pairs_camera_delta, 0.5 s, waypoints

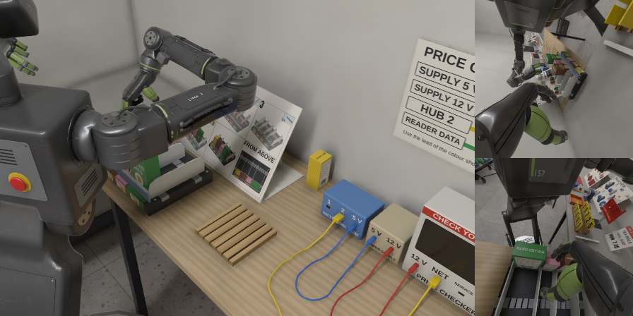R -258 -107 1240, 23 86 45, -90 36 -23, 65, tips 15 7 125, 24 86 126, 7 86 125, -10 40 66, -21 39 59. L -656 -288 1367, 49 32 81, -68 -44 59, 69, tips 15 -5 124, 24 -89 125, 6 -89 125, -10 -40 66, -22 -39 60. Base. Camera 887, 0 -80 -61

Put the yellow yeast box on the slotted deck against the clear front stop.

R: position x=+169 y=+50 z=-56 rotation rx=+19.7 ry=+21.4 rz=+16.4 grip=+1 thumb thumb_x=+1 thumb_y=-1 thumb_z=+0 index index_x=+0 index_y=+0 index_z=+0 middle middle_x=+0 middle_y=+0 middle_z=+0 ring ring_x=+0 ring_y=+0 ring_z=-1 little little_x=+0 little_y=+0 little_z=+0 | L: position x=+0 y=+0 z=+0 rotation rx=-0.1 ry=+0.0 rz=+0.0 thumb thumb_x=+0 thumb_y=+1 thumb_z=+0 index index_x=+0 index_y=+0 index_z=+0 middle middle_x=+0 middle_y=+0 middle_z=+0 ring ring_x=+0 ring_y=+0 ring_z=-1 little little_x=+0 little_y=+0 little_z=+0 | base forward=+0 left=+0 turn_left=+0.0
